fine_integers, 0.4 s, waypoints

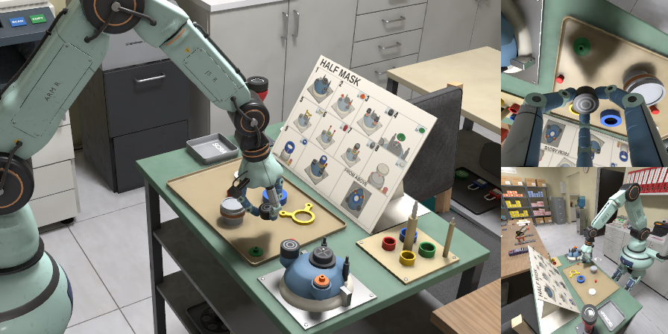R 484 -113 77, 21 -5 -98, 13 99 -2, 31, tips 0 -22 145, 22 13 146, -21 12 146. Base. Camera -190 -1086 896, 46 72 -52, 85 -52 3
48409,-11301,7714,1853,29173,-474,3139,0,-2189,14533,2164,1295,14553,-2065,1219,14570,0,0,0

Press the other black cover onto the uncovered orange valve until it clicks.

46062,-25388,13107,5029,27024,-1630,1668,0,608,12933,-1367,-776,11935,1477,-844,11934,0,-1,0
